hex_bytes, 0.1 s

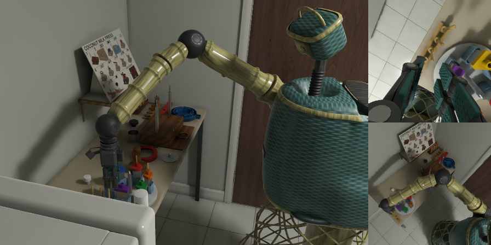R -255 819 1088, 0 100 -4, 1 4 100, 28. Camera 1005, 1 46 89, 100 -2 0

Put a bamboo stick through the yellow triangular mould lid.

801803850800800801D48
